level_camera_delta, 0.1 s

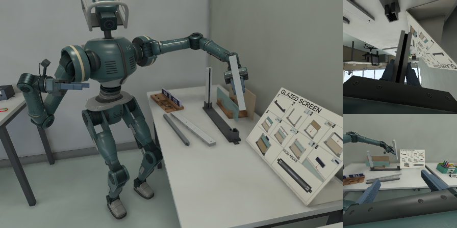R -372 272 873, 98 14 11, 14 -25 -96, 110. L 303 370 1006, -3 52 -85, 95 -25 -19, 30. Base. Camera 608, -2 43 90, 100 5 0

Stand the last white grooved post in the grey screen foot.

R500500500 L491510485502484510470 B500500500
